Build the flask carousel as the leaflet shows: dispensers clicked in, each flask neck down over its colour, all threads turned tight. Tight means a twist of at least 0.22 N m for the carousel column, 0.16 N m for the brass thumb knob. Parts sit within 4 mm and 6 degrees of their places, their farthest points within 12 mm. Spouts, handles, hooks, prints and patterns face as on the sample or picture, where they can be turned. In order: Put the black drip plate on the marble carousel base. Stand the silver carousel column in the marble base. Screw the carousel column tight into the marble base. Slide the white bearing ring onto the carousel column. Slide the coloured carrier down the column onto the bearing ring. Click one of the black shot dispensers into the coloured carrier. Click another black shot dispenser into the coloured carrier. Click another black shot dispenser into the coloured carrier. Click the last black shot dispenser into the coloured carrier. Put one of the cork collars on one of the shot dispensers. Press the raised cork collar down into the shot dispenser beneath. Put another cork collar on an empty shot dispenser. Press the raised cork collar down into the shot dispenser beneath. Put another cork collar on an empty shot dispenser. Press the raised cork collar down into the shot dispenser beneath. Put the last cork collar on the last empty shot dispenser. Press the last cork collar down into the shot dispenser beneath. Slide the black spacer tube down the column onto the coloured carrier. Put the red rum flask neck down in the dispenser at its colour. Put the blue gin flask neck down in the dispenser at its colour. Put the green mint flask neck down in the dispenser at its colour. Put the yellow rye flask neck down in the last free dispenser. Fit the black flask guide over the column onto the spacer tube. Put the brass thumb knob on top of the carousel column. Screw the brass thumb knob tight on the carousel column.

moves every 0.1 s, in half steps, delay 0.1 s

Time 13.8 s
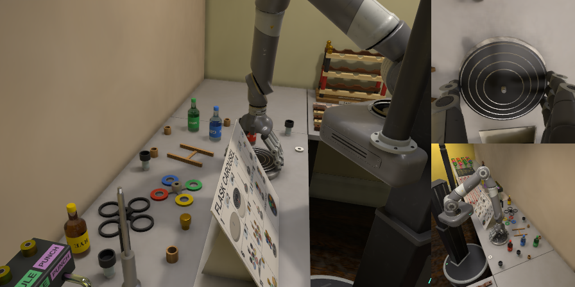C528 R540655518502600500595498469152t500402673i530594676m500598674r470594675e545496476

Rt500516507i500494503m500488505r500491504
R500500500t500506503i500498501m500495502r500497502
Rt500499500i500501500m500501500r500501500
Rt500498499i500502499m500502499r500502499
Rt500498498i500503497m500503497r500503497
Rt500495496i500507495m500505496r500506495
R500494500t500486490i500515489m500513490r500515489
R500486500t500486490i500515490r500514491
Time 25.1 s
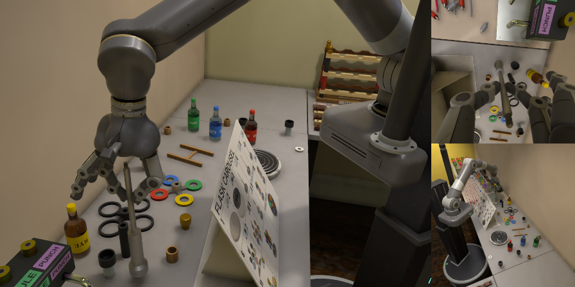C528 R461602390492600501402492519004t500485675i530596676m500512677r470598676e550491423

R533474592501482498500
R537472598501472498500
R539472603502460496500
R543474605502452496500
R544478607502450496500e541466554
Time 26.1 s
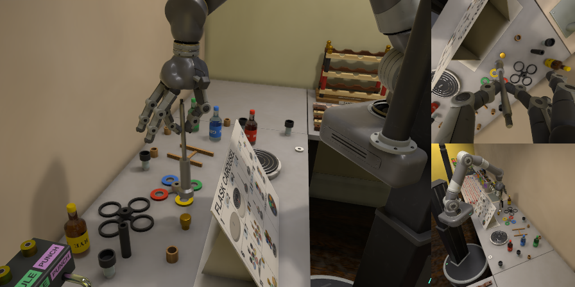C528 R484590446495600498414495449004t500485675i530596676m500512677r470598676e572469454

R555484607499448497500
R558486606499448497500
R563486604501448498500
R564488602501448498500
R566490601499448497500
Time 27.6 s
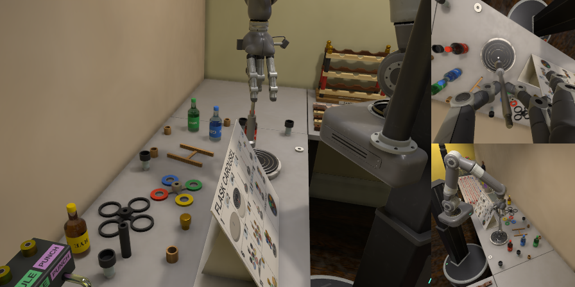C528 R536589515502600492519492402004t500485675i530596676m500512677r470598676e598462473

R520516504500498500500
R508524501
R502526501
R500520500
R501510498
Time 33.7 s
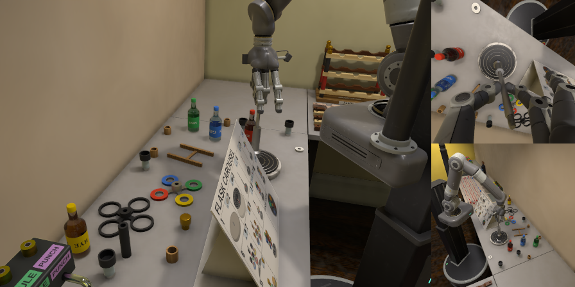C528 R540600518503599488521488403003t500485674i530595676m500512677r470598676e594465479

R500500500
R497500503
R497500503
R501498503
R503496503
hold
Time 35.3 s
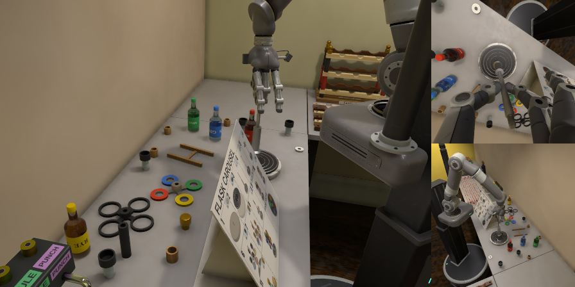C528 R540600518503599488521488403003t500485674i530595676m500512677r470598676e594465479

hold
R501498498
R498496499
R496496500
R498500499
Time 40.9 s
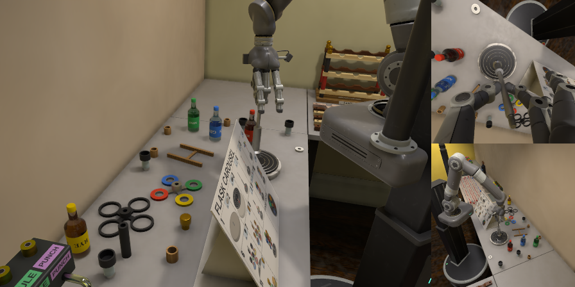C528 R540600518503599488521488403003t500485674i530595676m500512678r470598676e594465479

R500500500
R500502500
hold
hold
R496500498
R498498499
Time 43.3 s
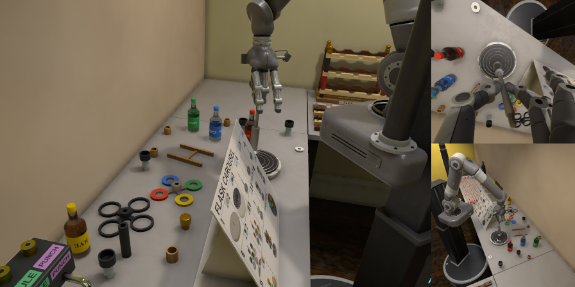C528 R539600518503599488521487403003t500485674i530595676m500512678r470598676e594465479

R500502500
hold
R503502499
hold
R502498501
R499500502
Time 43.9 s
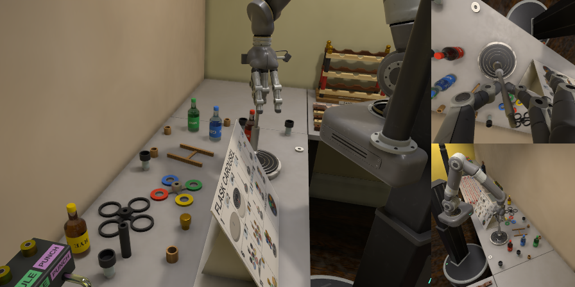C528 R539600517503599488521488403003t500485674i530595676m500512678r470598676e594465479

R498498504
R498496504
R500498504
R501496503
R501494503
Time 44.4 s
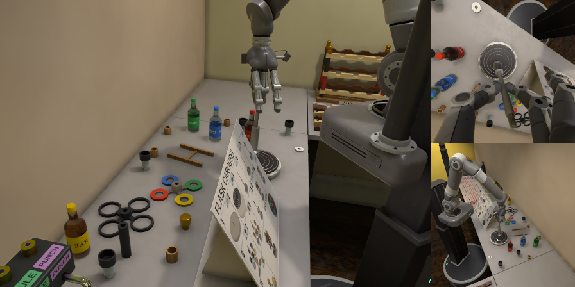C528 R539600518503599488521487403004t500485674i530595676m500512678r470598676e594465480

R499498502
R500500500
R500502500
R501502498
hold
R501500498
R502498501
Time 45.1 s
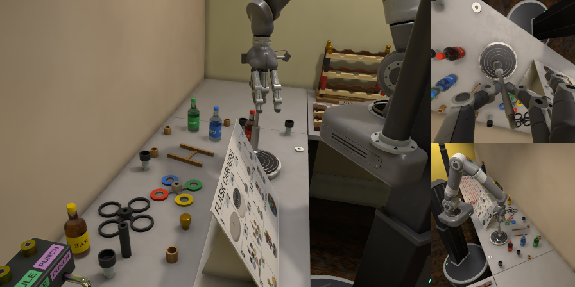C528 R539600518503599488521488403003t500485674i530595676m500512678r470598676e594465480

R503498503
R503498503
R504496502
hold
R500498500
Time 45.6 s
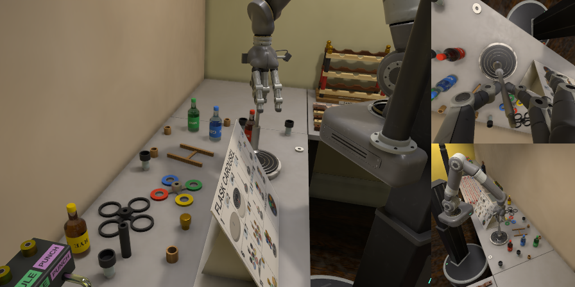C528 R540600519503599488521488403004t500485674i530595676m500512678r470598676e594465480

R498502499
R498502499
R501502498
hold
R502500501
R504498502
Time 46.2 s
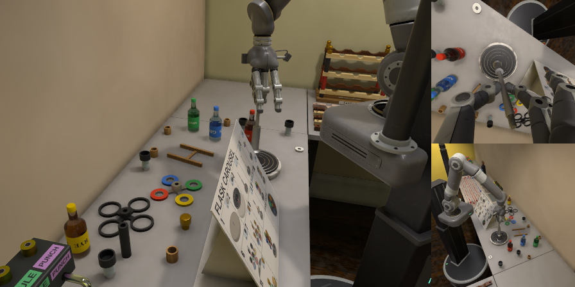C528 R540600519503599488521488403003t500485674i530595676m500512678r470598676e594465480

R504498500
R504496500
R503496499
R499498497
R499502497
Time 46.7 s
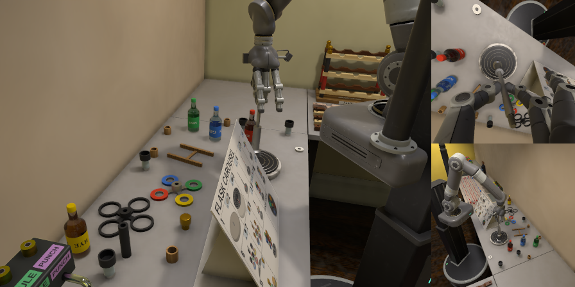C528 R540600519503599488521488403004t500485674i530595676m500512678r470598676e594465480

hold
R500504500
R502502501
R503500499
R503498499
R503498499
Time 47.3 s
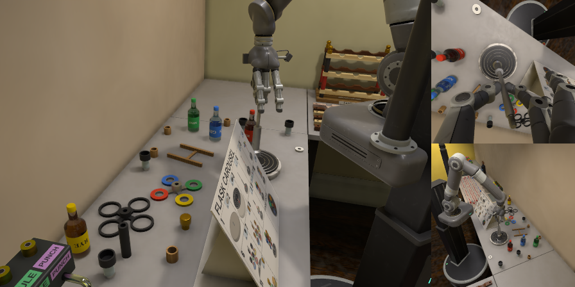C528 R540600519503599488521488403003t500485674i530595676m500512678r470598676e594465480

R501496498
hold
R501498498
R501500498
R500502500
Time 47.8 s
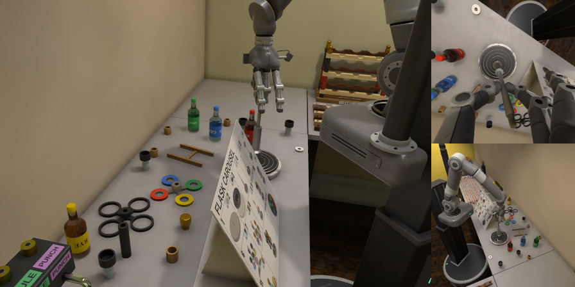C528 R541600518503599488521488403003t500485674i530595676m500512678r470598676e595464479

hold
R501502498
R501502498
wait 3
R500500500
R500498500
hold
R501498498
R501500498
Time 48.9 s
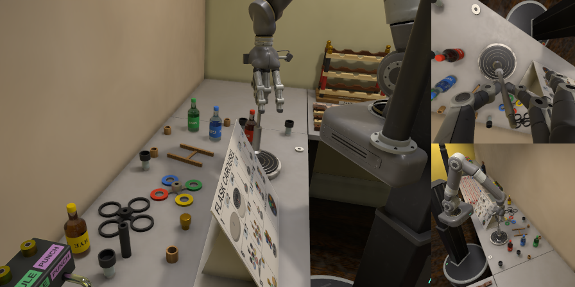C528 R541600518503599488521488403003t500485674i530595676m500512678r470598676e595464479

hold
R500502500
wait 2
R501498498
R499494497
R498494495
R496494494
hold
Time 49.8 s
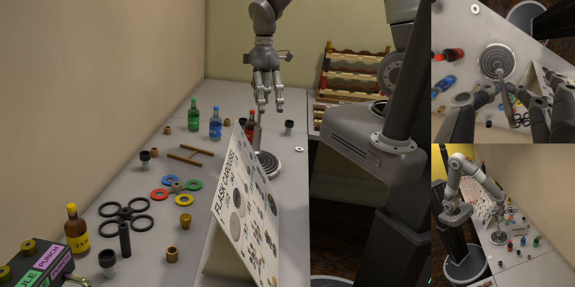C528 R540599517503599488521487403004t500485674i530595676m500512678r470598676e595464479

hold
hold
R500498500
R501500498
R501502498
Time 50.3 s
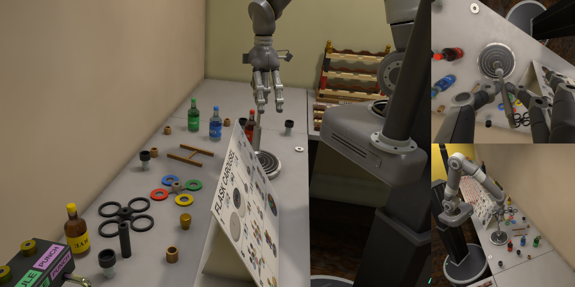C528 R540599517503599488521488403004t500485674i530595676m500512678r470598676e595464479

R500504500
R500504500
R500506500
hold
hold
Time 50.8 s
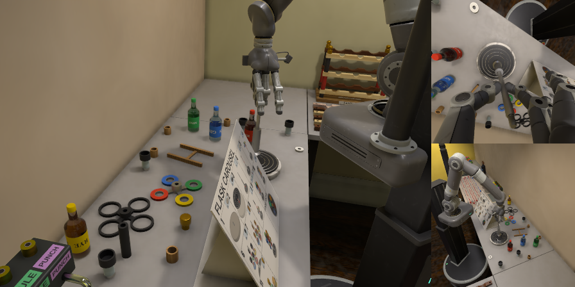C528 R540601517503599488521487403004t500485674i530595676m500512678r470598676e594465479

hold
R501498503
R501502503
R500504504
R500504504498500499500
R500502504
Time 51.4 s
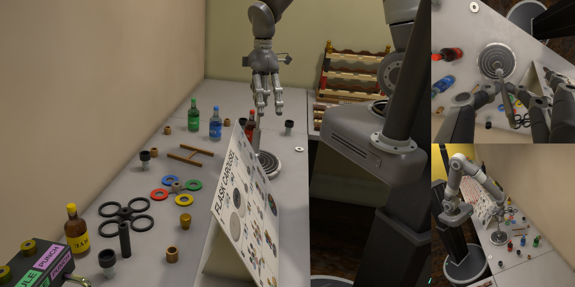C528 R540602517503599488521487403004t500485674i530595676m500512678r470598676e594465480

R501502503
hold
hold
R502500501500508500500t500533481i500499501m500448462r500499500
R502498501500518500500t500529484i500498501m500454469r500498500
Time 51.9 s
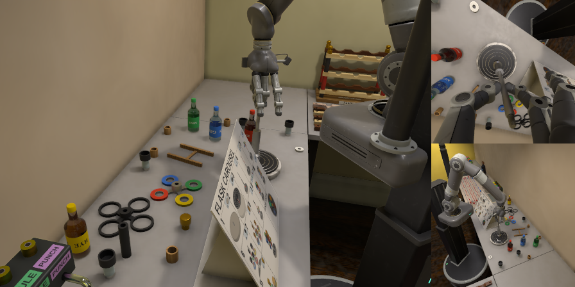C528 R540602517503599487520487403004t500485674i530595676m500512678r470597676e593466481

R502500501500534500500t500524488m500460476r500498501
R502500501500552500500t500520491m500466481r500497501
R502500501500574500500t500518492m500468483
R503500499502592501500t500517492i500501500m500470484r500499500
R503500499502600501500t500516493m500472485
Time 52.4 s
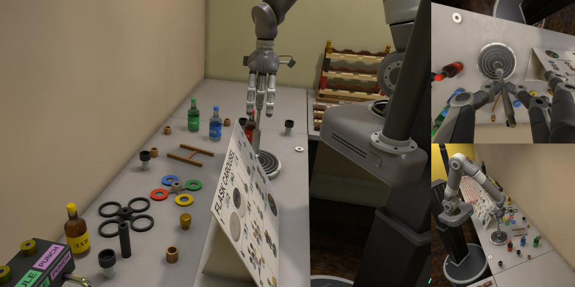C528 R540602517496599487470487406005t500485675i530593677m500513678r470593677e595464478

R503500499500600500500t500515494i500501499m500473487
R501500498500594500500m500474487
R501500498500590500500t500515494m500475488
R501500498500586500500t500514494m500476488
R501500498500582500500m500476489
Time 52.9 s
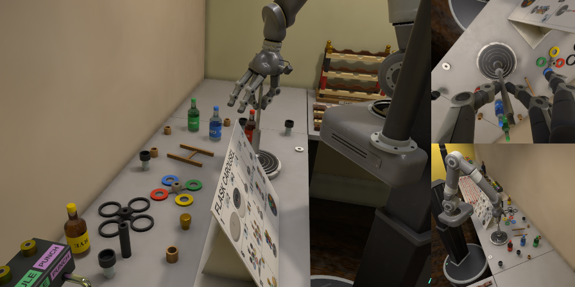C528 R540602517488599496407487466005t500484675i530594676m500513678r470594676e597462472

R501500498500580500500m500477489
R501500498500578500500t500513494
R500502500500576500500t500513495m500478490
R500500500500574500500e486500481
R498500499500574500500
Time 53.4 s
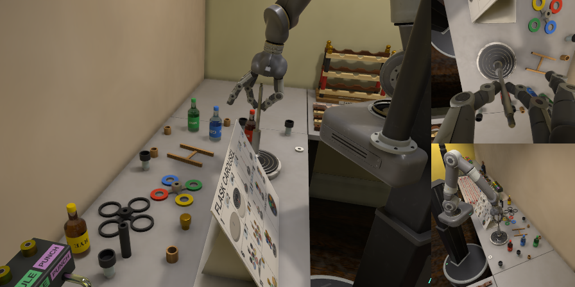C528 R540602517488599505409487540005t500484675i530594676m500513678r470594676e596461466

R498502499502574501500
R500502500502576501500t500512495m500479490
R498502499500576500500m500480491
R498502499500578500500
R498502499501584498500
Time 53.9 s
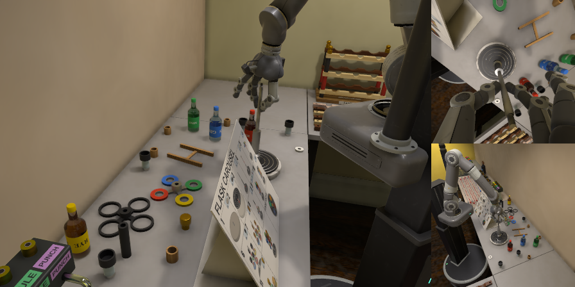C528 R540602517494599512452487587005t500484675i530594676m500513678r470594676e593461463

R497502501501588498500
R497502501500592500500
R499502502500598500500
R499502502500600500500
R499502502502602501500e457518484
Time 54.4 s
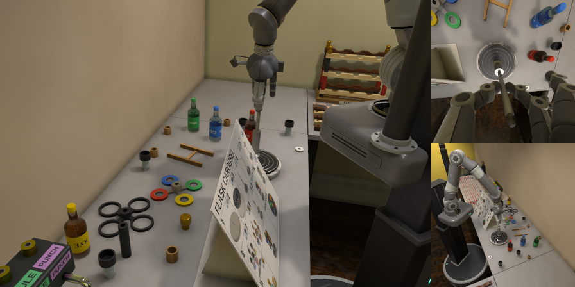C528 R540602517505599512535487593005t500484675i530594676m500513678r470594676e585463460

R499502502503602499500
R499502502501600498500
R499502502500600500500
R501502503500600500500
R501502503500602500500
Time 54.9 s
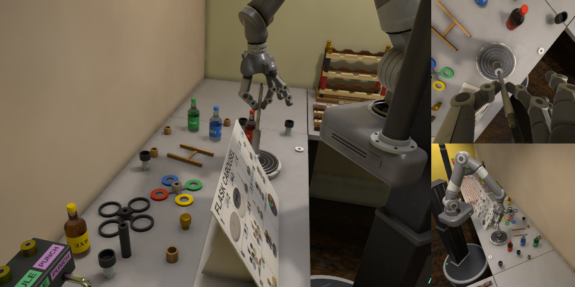C528 R540603517514599502598486513005t500484675i530594676m500513678r470594676e572469456

R501502503500602500500
R501502503500600500500
R501502503502600501500
R504502502502600501500
R504500502500598500500
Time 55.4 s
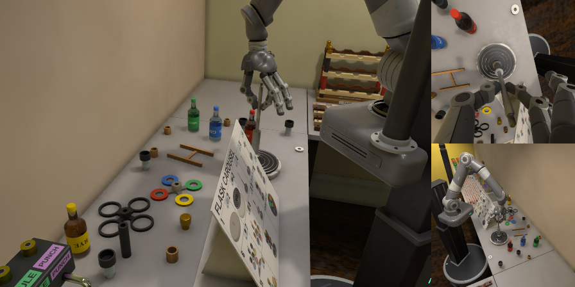C528 R540603517509599490565487425005t500484675i530594676m500513678r470594676e565473453

R502502501498576499500e464524476
R502502501500548500500e459532468
R502500501500522500500
R502500501500506500500
hold
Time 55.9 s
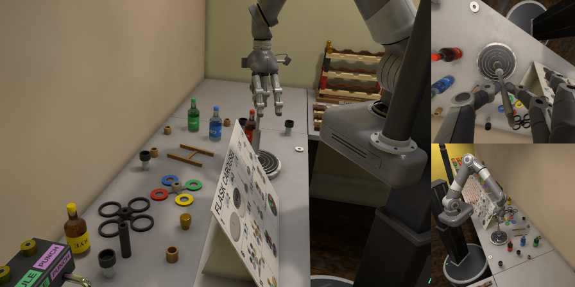C528 R540603517503599487520486403006t500484675i530594676m500513678r470594676e559478448

hold
R500498500500500500500
hold
hold
hold
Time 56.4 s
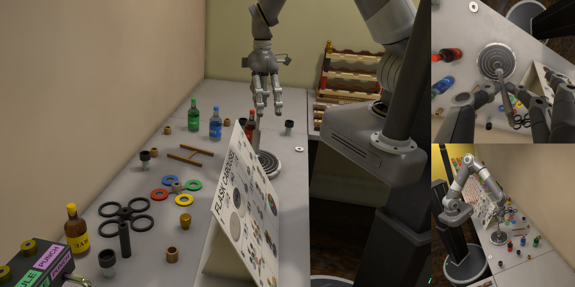C528 R540603517503599487520487403006t500484675i530594676m500513678r470594676e559478448

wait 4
R500502500t500509496m500485493
R502504501500498500500t500503499m500495498e490510494
R502502501500492500500t500499500m500501500e488512488
R501502498502484501500t500497500m500502500e491506490
R501502498502468501500t500496500m500502500
R501502498502448501500t500496500m500503500
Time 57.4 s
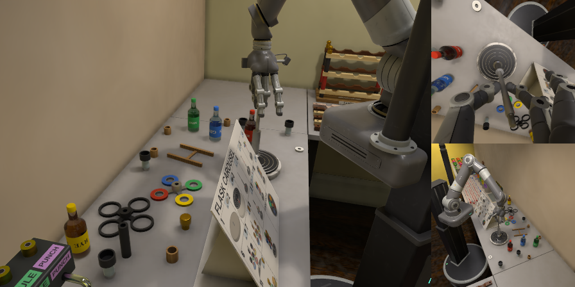C528 R540603517504599488526487404009t500483675i530594676m500515679r470594676e557479446

R500500500504426502500t500493501i500514493m500506500r500515493
R501500498505408504500t500496501i500520489r500520489
R501500498504400506500r500523485e554464522
R501498498502398505500i500515490r500516488
R502498501502398505500i500512491r500511491
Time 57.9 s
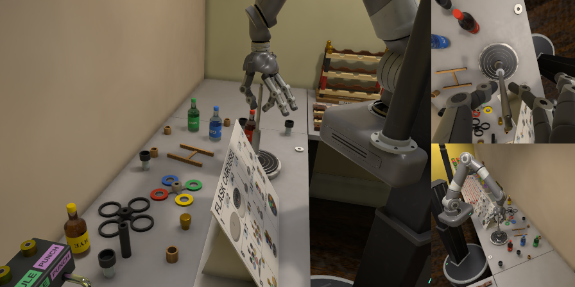C528 R540603517507600496590492457021t500476676i530613666m500521679r470616664e569471451

R500500500501400507500i500509493r500506495
R501500498500400506500i500505496
R503500499498400506500i500503498
R502500501496398505500r500501499
R502500501497398503500
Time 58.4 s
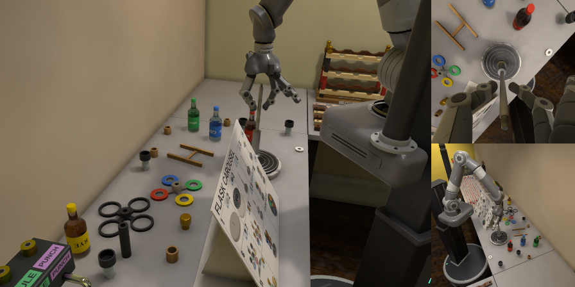C528 R540603517503600501590497543022t500476676i530625657m500522679r470624657e579466457

R499498502497400503500i500501499
R500498500497400501500i500502498
R500500500500398500500
R500500500500398500500
R500500500500400500500
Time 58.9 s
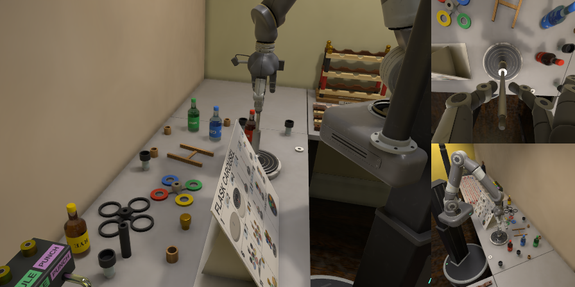C528 R540603517501600500503500600022t500476676i530623659m500522679r470625657e585464464

R500500500500400500500
R500500500498400499500
R500500500498400499500
R500500500498398499500
R500500500500398500500e506500507
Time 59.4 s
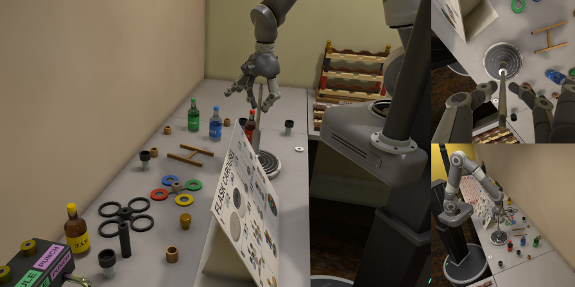C528 R540603517501600500425500566022t500476676i530623659m500522679r470625657e588464468

R500500500500398500500
R501500498498398499500
R500500500498400499500
R500500500500400500500
R500500500500398500500
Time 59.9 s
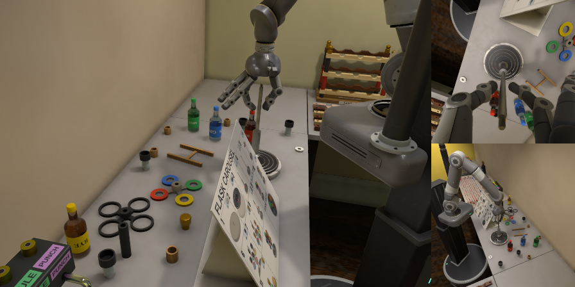C528 R540603517501600500404501473022t500476676i530623659m500522679r470625657e590463470

R503500499498398499500
R502500501498400499500
R500500500500398500500
R500498500499398502500
R500498500500404500500e505500504
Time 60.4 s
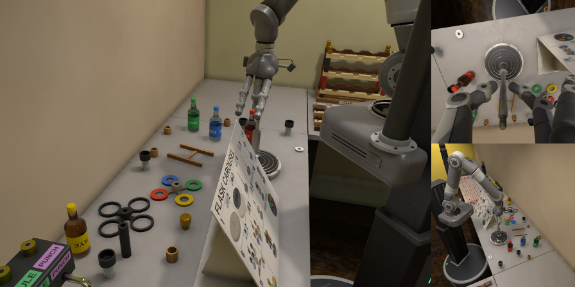C528 R540603517501600500480500402022t500476676i530623659m500522679r470625657e594463474

R502500501500428500500
R501500498498454499500
R500500500500478500500
hold
hold
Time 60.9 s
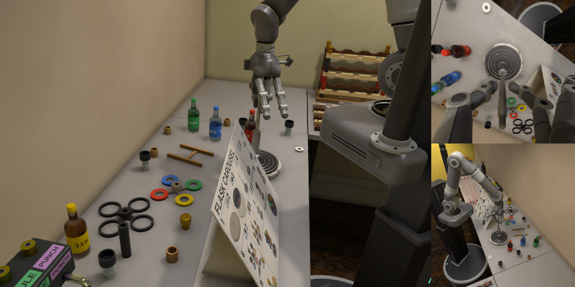C528 R540603517500600500529500404022t500476676i530623659m500522679r470625657e594463475

hold
Rt500505500i500502498m500494500
hold
Rt500505500m500494500
Rt500505500m500495499
Rt500504499m500494498r500499501
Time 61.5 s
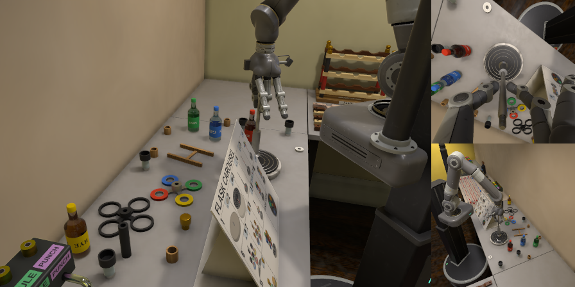C528 R540603517500600500528500404012t500480676i530622660m500516679r470625657e595463475

Rt500511495i500499500m500481492r500495505
Rt500519491i500496503m500470484r500493506
Rt500520490i500493505m500469483r500493506
R500498500500504500500t500519492i500494504m500471485r500492506
R500498500500512500500i500496503r500492506
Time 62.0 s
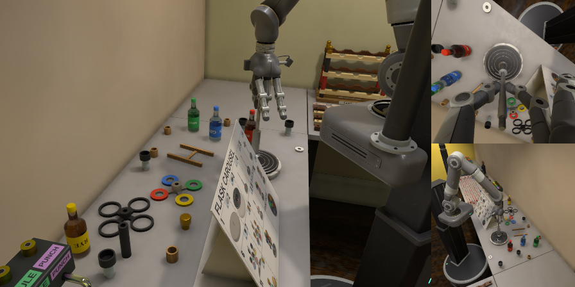C528 R540603517500600500528500404005t500484675i530612668m500513677r470618663e594463475

R500498500500524500500t500519492m500470485r500492506
R500498500500540500500i500501499m500471485r500492505
R500498500500562500500t500518492r500492505
R500498500500586500500t500517492m500473486
R500498500500598500500t500516493m500474487r500494503
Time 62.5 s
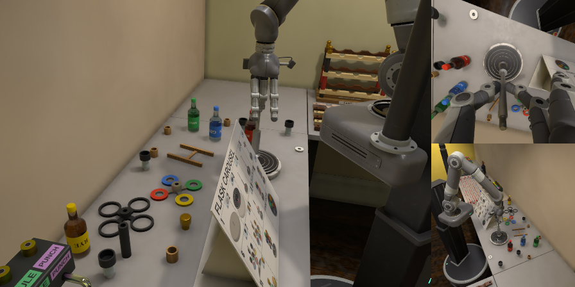C528 R540603517501600500487500401005t500484675i530605672m500513678r470605671e593463474

R500498500502602501500m500475488
R500498500502604501500t500515493i500504497r500496502
R500498500500602500500r500495502
R500498500500602500500m500476488e486502486
R500498500500604500500r500496502
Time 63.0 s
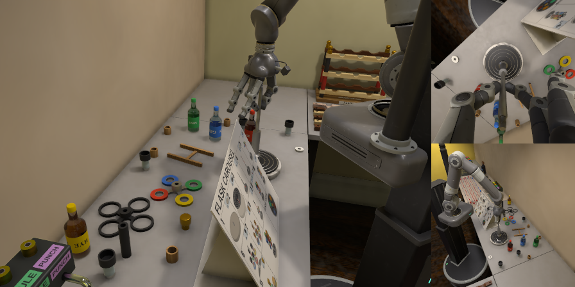C528 R540603517500600500415500448005t500484675i530602674m500513678r470599674e592463472

R500498500500602500500
R499498502501602498500
R500498500501602498500
R500498500502602501500
R502498501502602501500
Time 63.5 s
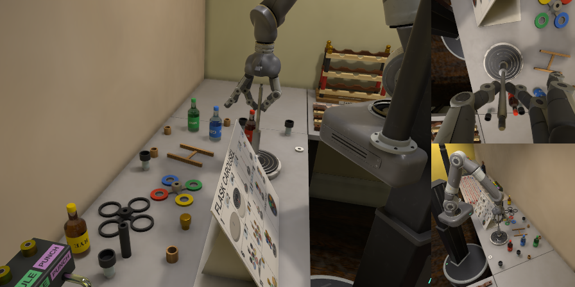C528 R540603517501600500410501543006t500484675i530601674m500513678r470595676e588464468

R502498501500602500500
R502498501500602500500e485502483
R502498501500602500500
R502498501500602500500
R502498501500602500500
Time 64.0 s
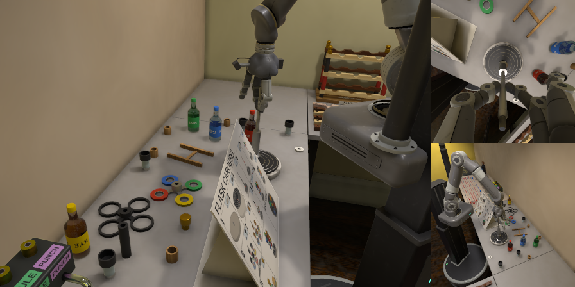C528 R540603517500600500497500600005t500484675i530601674m500513678r470595676e584464464

R502498501500602500500
R502498501501604498500
R500498500501604498500
R500498500502602501500e480506474
R503498499502602501500
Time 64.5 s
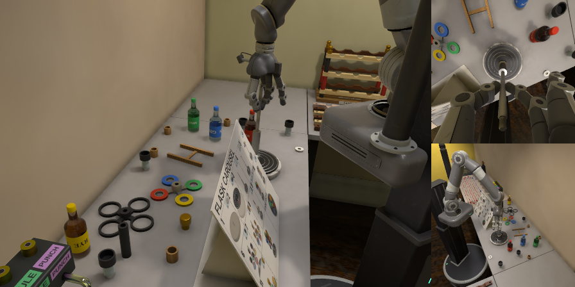C528 R540603517501600500576500564006t500484675i530601674m500513678r470595676e581465460

R501498498500602500500
R500500500500602500500
R500498500500602500500
R501498498501602498500t500516493m500475488r500499500
R500500500501602498500
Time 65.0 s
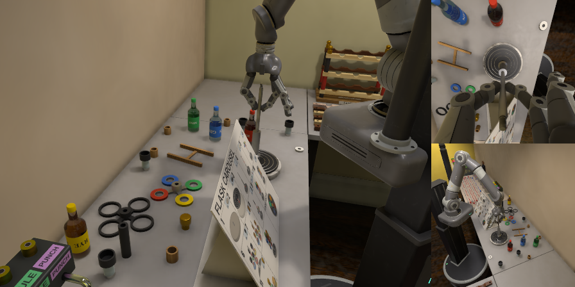C528 R540604517500600500592499462005t500484675i530601674m500513678r470595676e572469451

R500500500502602501500
R501498498502602501500
R500498500500586500500e456532456
R500500500500558500500e457536458
R500498500500532500500
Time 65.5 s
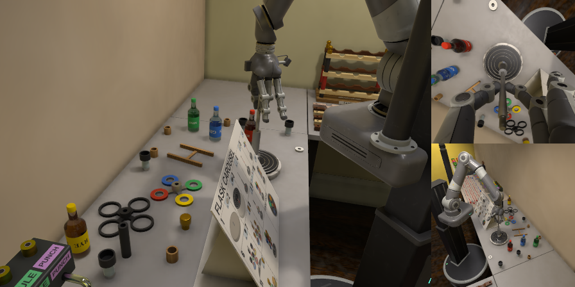C528 R540604517500600500528500404005t500484675i530601674m500513678r470594676e561477440

R500498500500512500500
hold
hold
Rt500508497i500503498m500487495e491508490
R500498500500498500500t500501500i500501500m500499500
